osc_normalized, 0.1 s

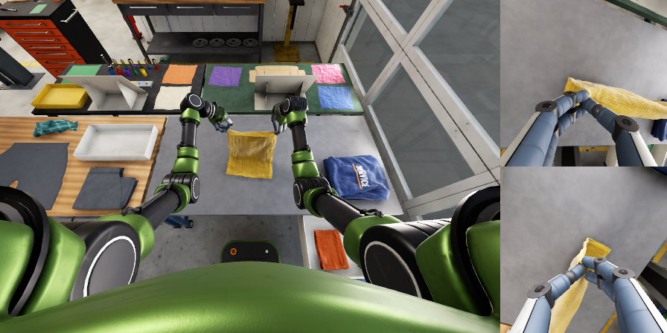R 695 -141 1103, 0 0 -100, -88 -47 0, 0, tips 0 -6 145, 12 6 147, -12 8 146. L 697 127 1113, 19 -18 -97, 10 -98 20, 0, tips 0 6 145, 12 -2 147, -12 0 147. Base. Head 0 62. Camera 101 0 1824, 47 0 -88, 0 -100 0

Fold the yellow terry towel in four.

[0.000, 0.000, 0.000, 0.000, 0.000, 0.000, 1.00, 0.000, 0.000, 0.000, 0.000, 0.000, 0.000, 0.000, 0.000, 0.000, -0.005, 0.002, -0.010, 0.002, 0.008, 0.001, 1.00, 0.000, 0.000, 0.000, 0.000, 0.000, 0.000, 0.000, 0.000, 0.000, 0.000, 0.000, 0.000, 0.000, 0.000]
